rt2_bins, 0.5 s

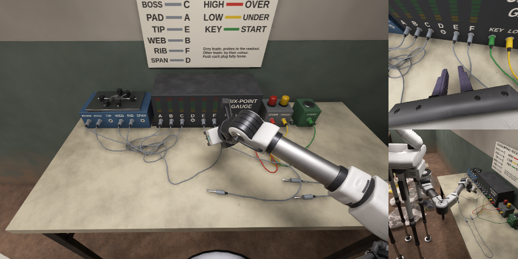R 704 119 884, 48 44 -75, 69 -72 2, 23. Base. Head 20 44. Camera 248 28 1355, 68 24 -69, 34 -94 0

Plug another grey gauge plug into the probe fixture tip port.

0 72 82 126 128 128 200 203 128 128 128 128 128
